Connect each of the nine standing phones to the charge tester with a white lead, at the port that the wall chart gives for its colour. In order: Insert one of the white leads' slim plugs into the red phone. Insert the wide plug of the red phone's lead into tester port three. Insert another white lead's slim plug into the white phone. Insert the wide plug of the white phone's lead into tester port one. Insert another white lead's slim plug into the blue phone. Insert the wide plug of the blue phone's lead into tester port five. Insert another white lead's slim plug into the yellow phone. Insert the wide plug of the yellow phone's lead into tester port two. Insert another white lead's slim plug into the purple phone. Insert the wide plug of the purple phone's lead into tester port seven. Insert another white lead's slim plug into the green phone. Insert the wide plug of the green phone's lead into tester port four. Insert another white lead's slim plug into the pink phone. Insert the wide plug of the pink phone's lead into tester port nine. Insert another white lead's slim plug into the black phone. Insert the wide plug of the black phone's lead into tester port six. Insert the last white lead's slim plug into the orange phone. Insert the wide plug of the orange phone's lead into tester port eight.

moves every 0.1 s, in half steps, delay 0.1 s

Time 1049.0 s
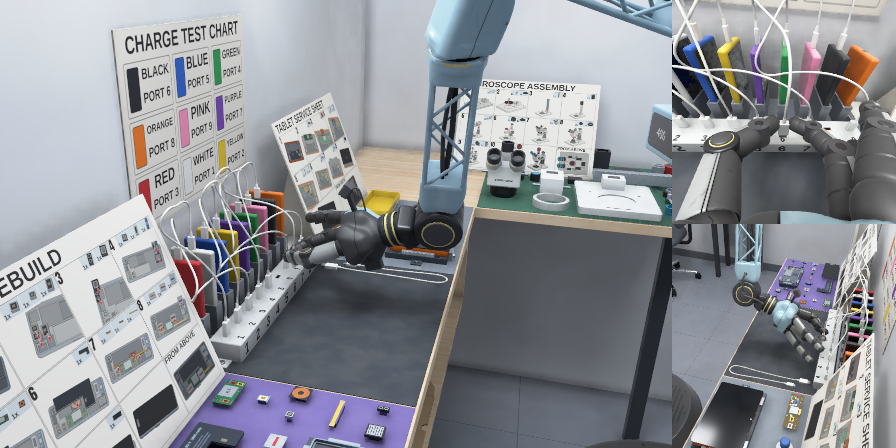C521 R483622525411536530532499595009t500483675i530605672m500515677r470605672e552489465

Ri500510493r500510493
Ri500510493r500510493
Ri500508494r500508494
Ri500507494r500507494
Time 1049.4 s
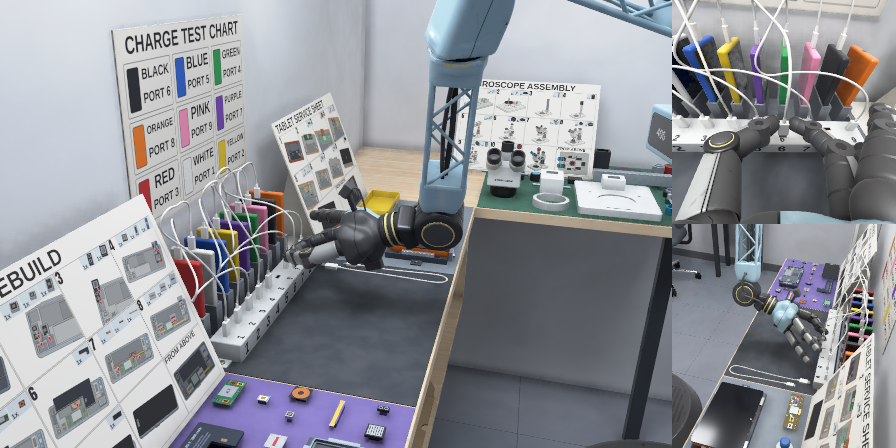C521 R483622525411536530532499595009t500483675i530615665m500515677r470615665e552489465

Ri500505495r500505495
hold
hold
Ri500505496r500505496
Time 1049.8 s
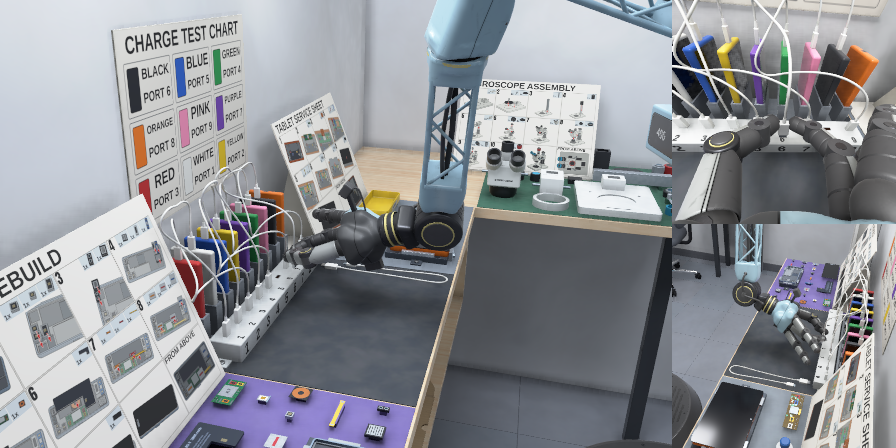C521 R483622525411536530532499595009t500483675i530618663m500515677r470618663e552489465

Ri500505496r500505496
hold
Ri500504496r500504496
Ri500504496r500504496
Ri500504496r500504496
hold
